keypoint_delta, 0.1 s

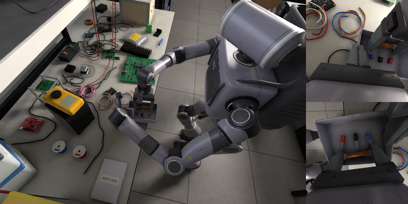R -2 727 460, 0 98 -21, -100 0 3, 79. L -87 724 436, 8 77 63, 100 -7 -5, 6. Camera 1536, 6 82 56, 100 -7 0

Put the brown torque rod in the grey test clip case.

R500500500513500500487500501 L499499500496500500509500500
